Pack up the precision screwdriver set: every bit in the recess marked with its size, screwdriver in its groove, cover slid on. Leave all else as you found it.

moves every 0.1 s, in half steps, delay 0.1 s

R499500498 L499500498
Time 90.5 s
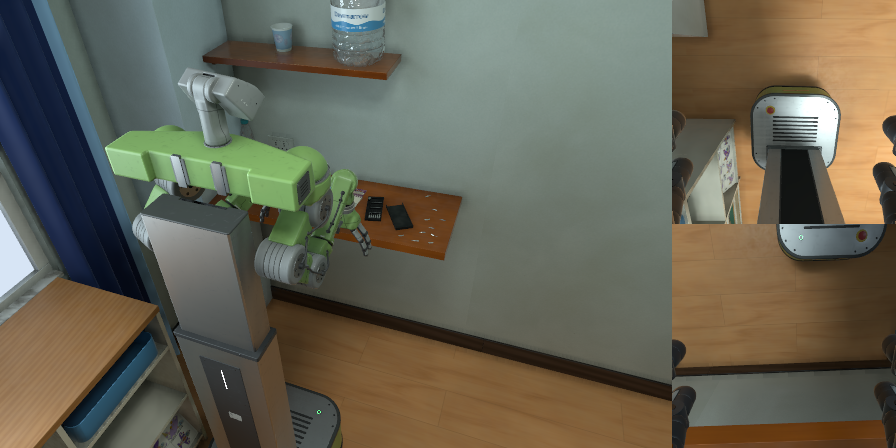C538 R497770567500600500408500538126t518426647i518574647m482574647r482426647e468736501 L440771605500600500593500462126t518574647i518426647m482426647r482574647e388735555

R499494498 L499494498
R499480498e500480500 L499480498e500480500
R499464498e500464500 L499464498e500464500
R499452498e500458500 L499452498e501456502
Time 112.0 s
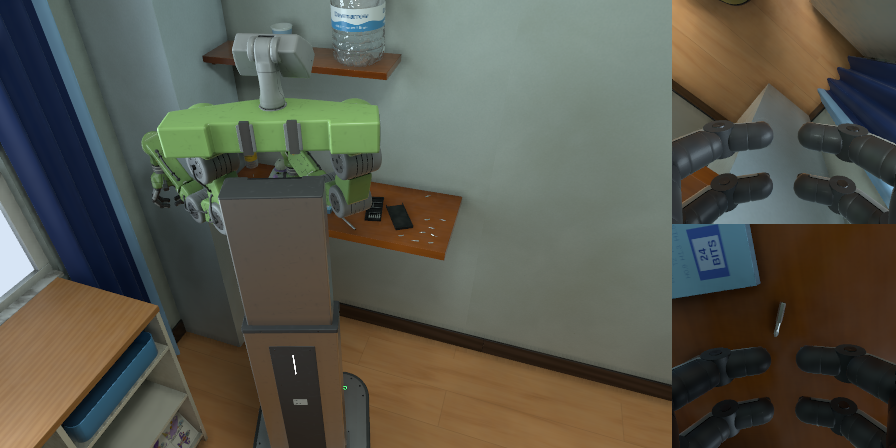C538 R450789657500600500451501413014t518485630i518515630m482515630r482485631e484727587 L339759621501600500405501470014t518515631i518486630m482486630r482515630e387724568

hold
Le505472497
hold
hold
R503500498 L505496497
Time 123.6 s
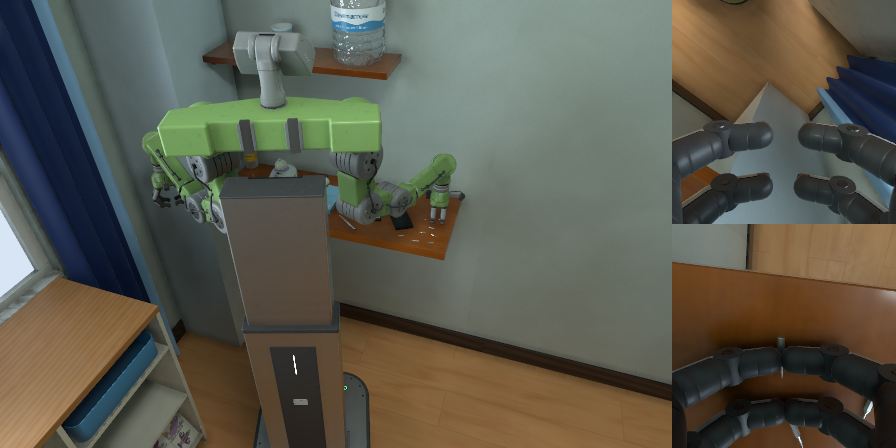C538 R587797629500600500477500403000t518492630i518506630m482506629r482494629e534729572 L339758621500600501405500470014t518515631i518486630m482486630r482515630e387724568

Rt500505498i500492496m500493497
R499498498500502500500
R499480498502508499500
R493460500504516500500
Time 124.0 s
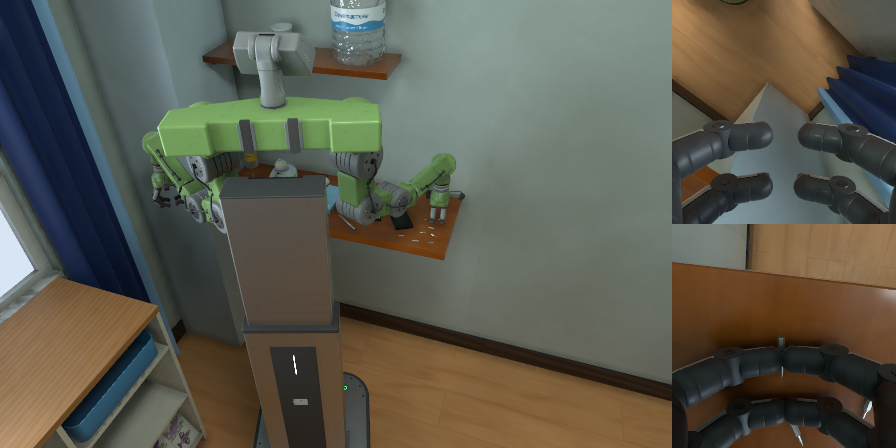C538 R586796629500600500476500403000t518492630i518506630m482506629r482494630e534729572 L339758621500600501405500470014t518515631i518486630m482486630r482515630e387724568

R468444509510536501500
R435442518513554501500
R411462524514562503500
R398486530515564505500
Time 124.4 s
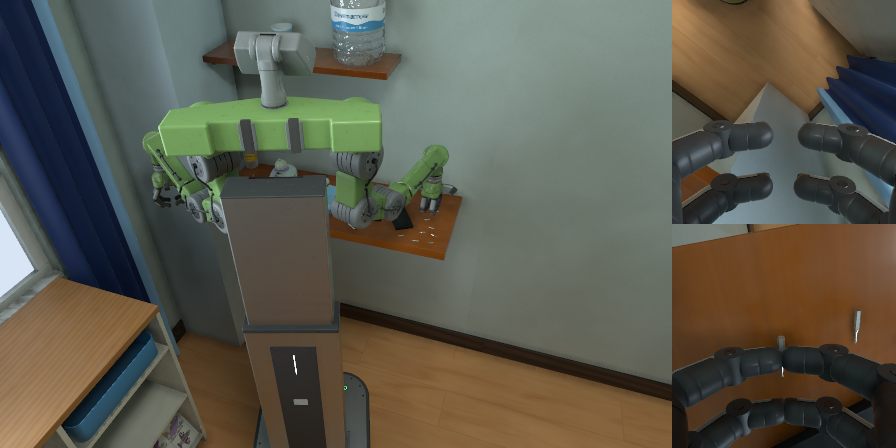C538 R577785632502600508447508415000t518492630i518506631m482506630r482494630e529730568 L339758621500600501405500470014t518515631i518486630m482486630r482515630e388724568

R393498533516562506500
R393502533517562508500
R396502531516562511500
R398500530518560512500
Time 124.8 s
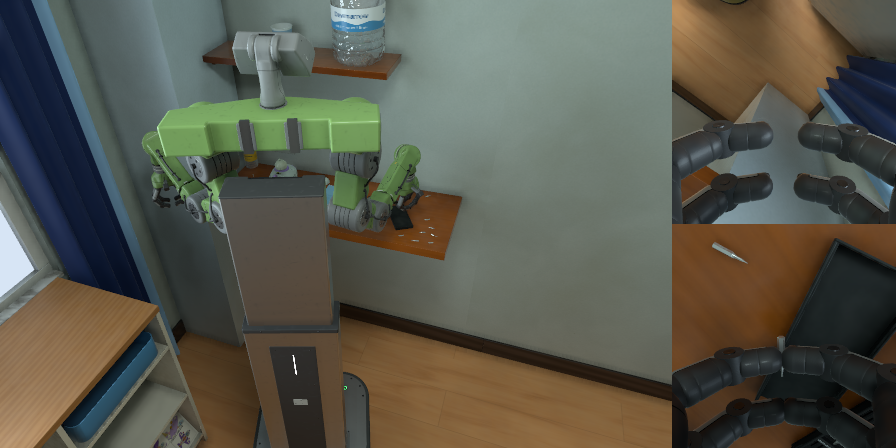C538 R554784640505598519414513451000t518492630i518506631m482506630r482494630e517736562 L339759621500600501405500470014t518515631i518486630m482486630r482515630e387724568

R401500531519558514500
R406502527517554515500
R410508527515552516500
R421516525514548515500
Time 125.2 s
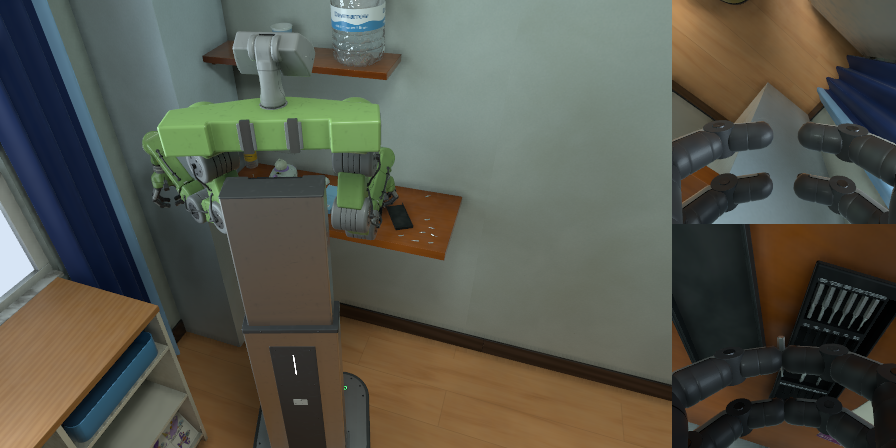C538 R532785647506596529401508493000t518492630i518506631m482506630r482494630e510741556 L339758621500600501405500470014t518515631i518486630m482486630r482515630e388724568

R450522515512532511500
R479524504507518507500
R496514500
hold
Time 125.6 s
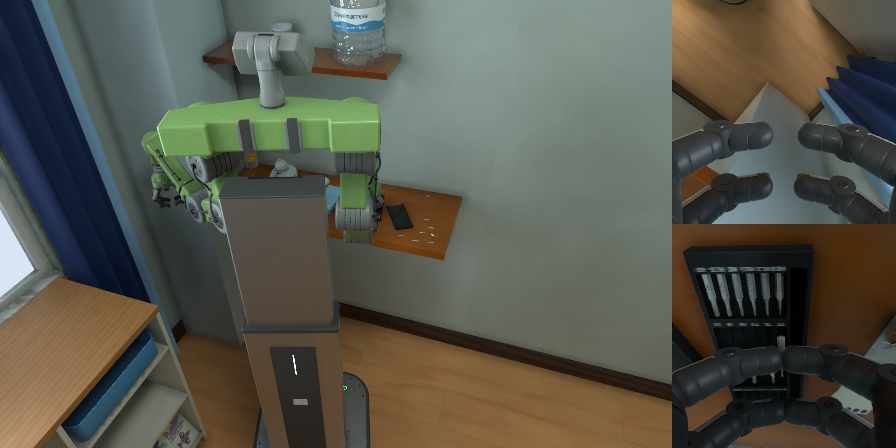C538 R522789650506594534401501516000t518492630i518506631m482506630r482494630e508744554 L339759621500600501405500470014t518515631i518486630m482486630r482515630e388724568

hold
R502500496
hold
R503504501501500502500
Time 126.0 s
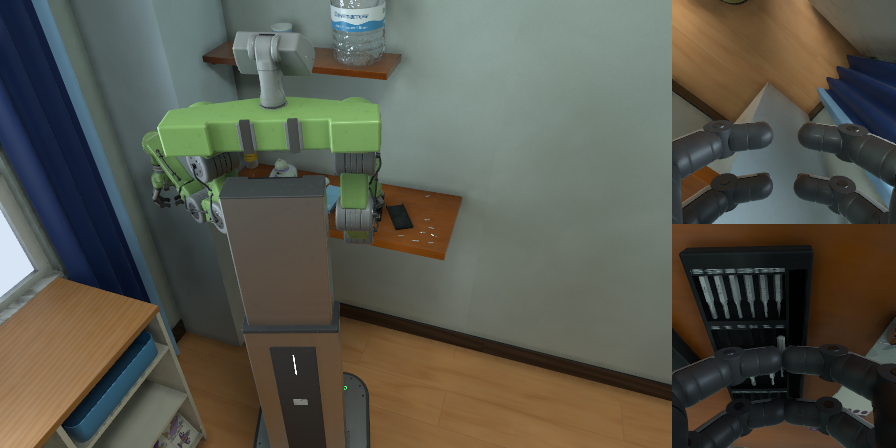C538 R522790650506594534401501515000t518492630i518506631m482506630r482494630e508744554 L339758621500600501405500470014t518515631i518486630m482486630r482515630e388724568

R504510502
R504510500
R503506498
R502502496
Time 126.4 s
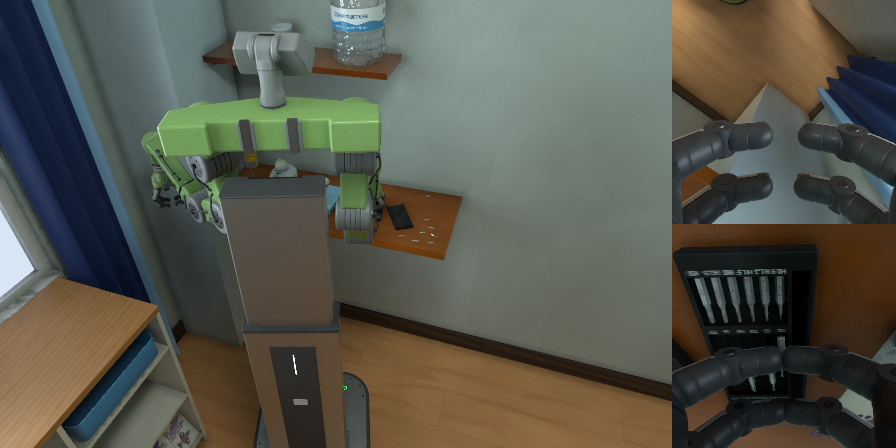C538 R523791651505594534401500515000t518492630i518506631m482506630r482494630e508744554 L339759621500600501405500470014t518515631i518486630m482486630r482515630e387724568

R501500494t500504498i500494496m500495497r500505497
R500498496t500501499i500498499m500498499r500502499
Rt500499500i500501500m500501500r500499500
Rt500498500r500499500
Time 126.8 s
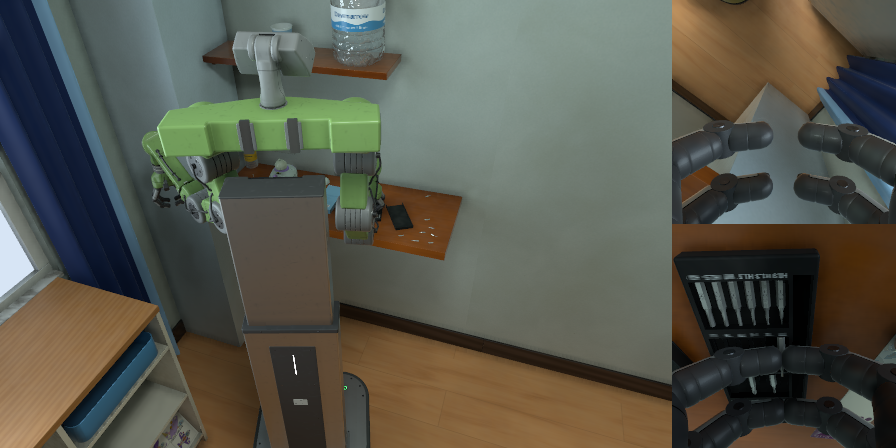C538 R523792650505594534401500515000t518492630i518506631m482506630r482493630e508744553 L339758621500600501405500470014t518515631i518486630m482486630r482515630e387724568

R501500497t500498500i500502500m500502500r500498500
Rt500496500i500505500m500504500r500496500
Rt500498500m500504500
hold
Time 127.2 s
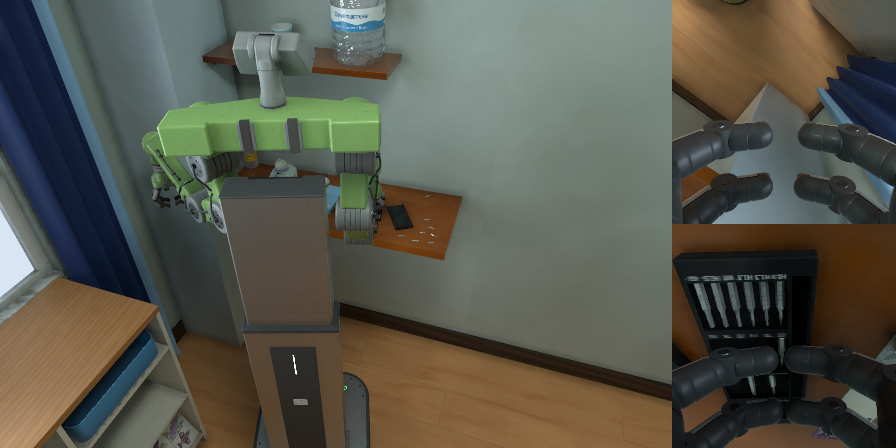C538 R523792650505594534401500515005t518489631i518510631m482509630r482490630e508744553 L339759621500600501405500470014t518515631i518486630m482486630r482515630e387724568

Rm500502501
hold
Rr500499501
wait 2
R506480494498510504500t500497500i500503500m500503500r500497500
R516462487497522509500
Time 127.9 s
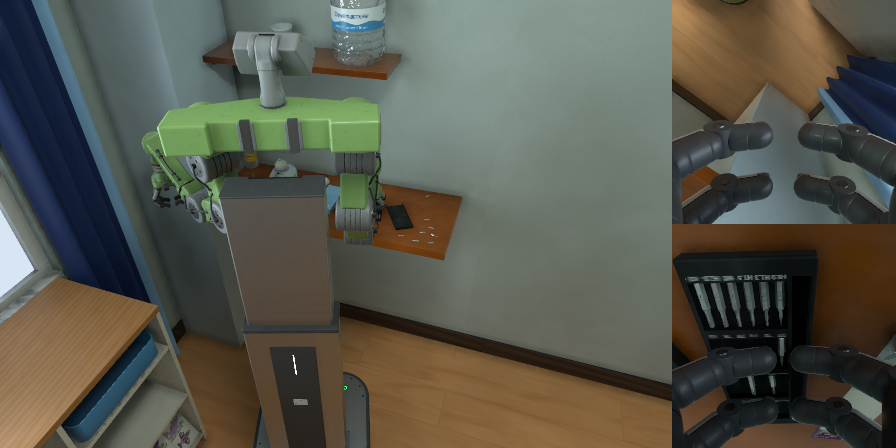C538 R523791650505594534401500516008t518488631i518512631m482512631r482488631e508744553 L339759621500600501405500470014t518515631i518486630m482486630r482515630e387724568

R540464467495544515500t500497500m500503500
R565478446492564522500
R577488438492572524500
R577496438491570523500
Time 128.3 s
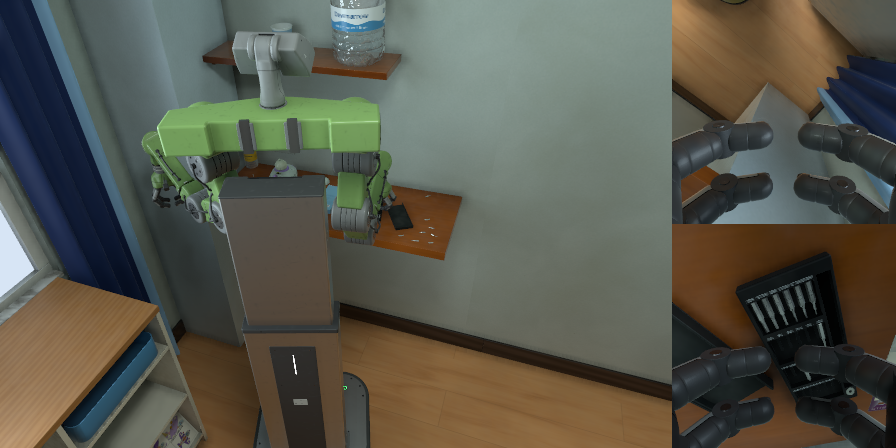C538 R533785642504596528415488552014t518485631i518514631m482515631r482485631e509743552 L339759621500600501405500470014t518515631i518486630m482486630r482515630e387724568

R574500441490568518500
R572500442489568516500
R570500443489568516500
R570500443490568514500
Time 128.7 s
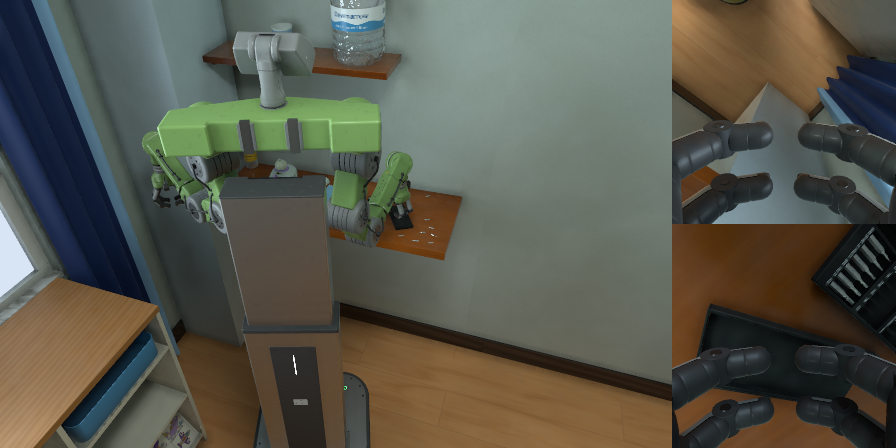C538 R549784629502598520455483587014t518485631i518515631m482515631r482485631e511743551 L339758621500600501405500470014t518515631i518486630m482486630r482515630e387724568

R572500439489570512500
R576500437488572510500
R579500435488574510500
R582502435487578509500
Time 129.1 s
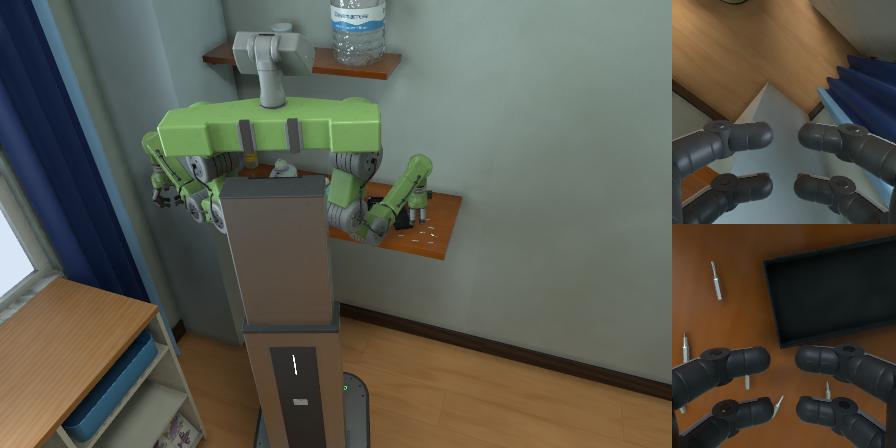C538 R565785616501599512508488599014t518485631i518515631m482515631r482485631e515742552 L339758621500600501405500470014t518515631i518486630m482486630r482515630e387724568

R583504432485582507500
R579508435486578504500
R556518454489556502500
R530522476494530499500
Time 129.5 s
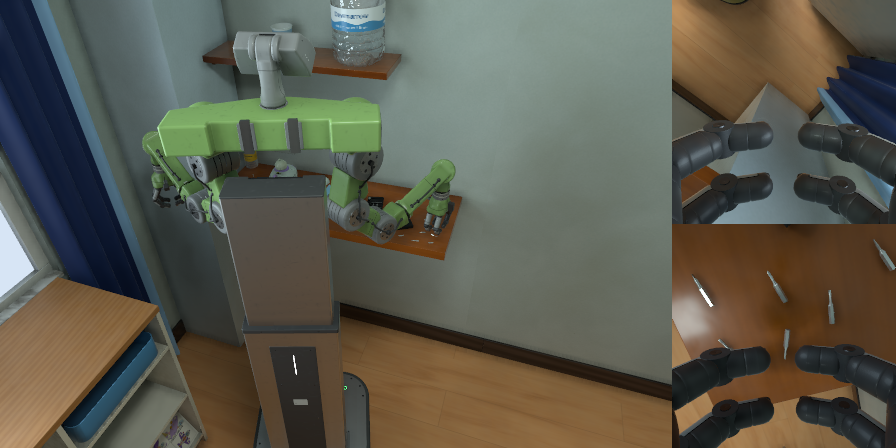C538 R582786602500600502561499579014t518485631i518515631m482515631r482485631e522741554 L339758621500600501405500470014t518515631i518486630m482486630r482515630e387724568

R510514489497512499500
hold
hold
hold
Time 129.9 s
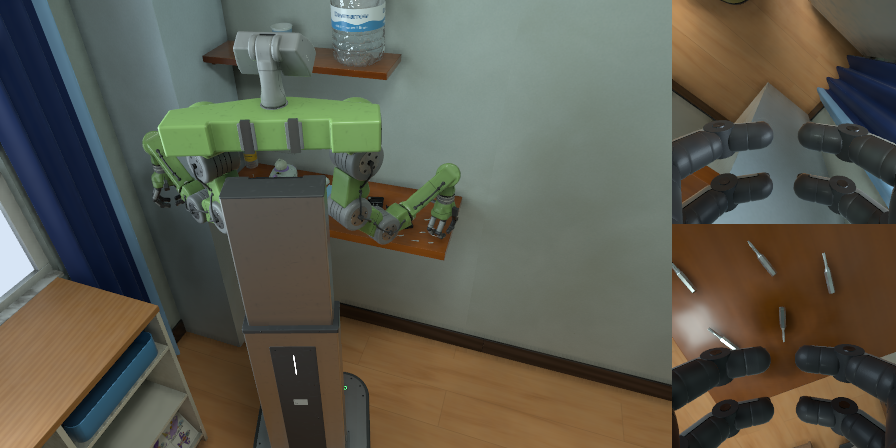C538 R584789600499600500568500573014t518485631i518515631m482515631r482485631e524742555 L339758621500600501405500470014t518515631i518486630m482486630r482515630e387724568

R497506502
R493516507
R491528508
R491534508501498497500
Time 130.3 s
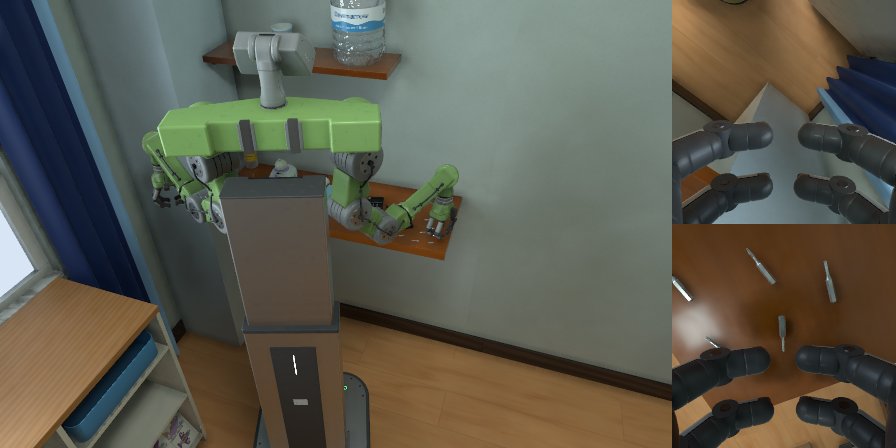C538 R583791601500600500568500573014t518485631i518515631m482515631r482485631e524743555 L339758621500600501405500470014t518515631i518486630m482486630r482515630e387724568

R493528504
R497516502
R499506498
hold
